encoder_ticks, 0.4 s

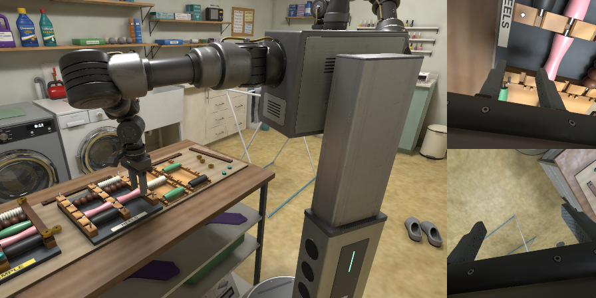R joints 135 33 -90 137 -76 43 -160, 339 -187 453, 0 0 -100, 0 100 0, 110. L joints 89 103 -117 123 -65 -15 43, 210 564 101, 0 1 -100, 89 45 1, 44. Torso joints 833. Base. Camera -610 589 582, 85 -34 -40, -36 -93 1
3587,2420,1021,3603,1183,2540,222,110,3056,3222,716,3442,1307,1878,2538,44,833,0,0,2048

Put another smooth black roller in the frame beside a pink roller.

3587,2420,1021,3603,1183,2540,221,110,3019,3037,713,3571,1300,1800,2836,44,833,0,0,2048
